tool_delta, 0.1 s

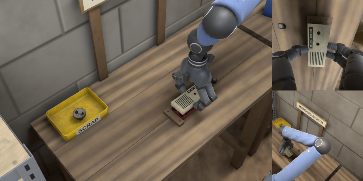R 165 921 742, -1 100 1, 65 1 -76, 51, tips 0 -38 166, 15 36 164, -15 36 164. Base. Camera 1820, -2 76 65, 100 3 0

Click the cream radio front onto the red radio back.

R500500507501500500485t500531485i500477491m500477491 B500500500
